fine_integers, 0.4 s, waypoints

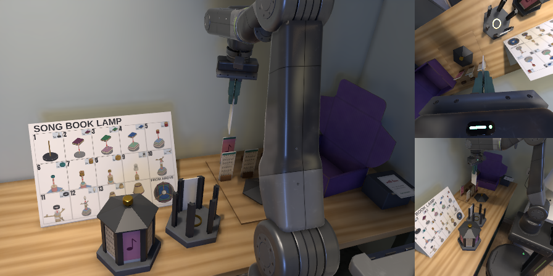R 574 -89 1169, 2 -1 -100, 33 95 0, 2. Base. Camera -328 352 1633, 79 -33 -52, -34 -94 8
57383,-8924,116900,5160,30813,-42,229,0,0,0

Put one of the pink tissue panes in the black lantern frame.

52657,-4131,117395,452,31296,-26,500,1,-3,-1
